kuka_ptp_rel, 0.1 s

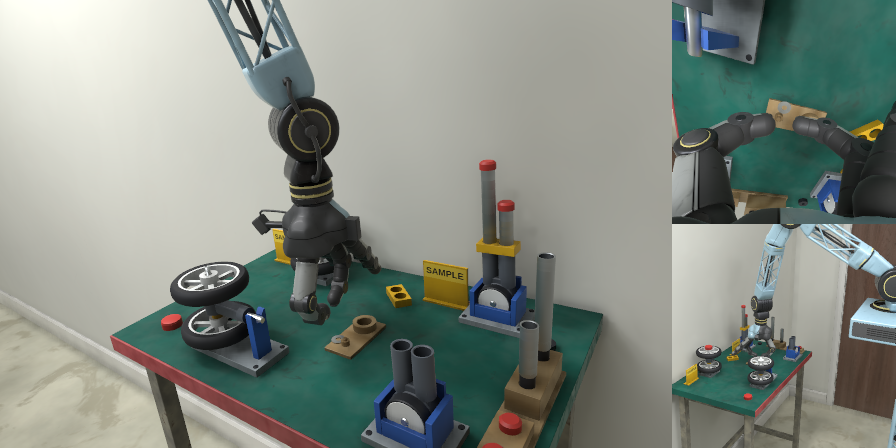R joints -15 54 -15 113 45 18 -49, 648 27 61, 3 0 -100, 98 20 3, 19, tips 0 -22 158, 30 124 157, 0 20 160, -30 124 157. Torso joints 665. Camera 163 -387 420, 74 58 -33, 59 -80 -11

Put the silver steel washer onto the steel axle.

PTP_REL {A1 -0.37, A2 0.92, A3 -0.43, A4 -0.79, A5 -0.33, A6 0.19, A7 0.28}
GRIP(20.6)
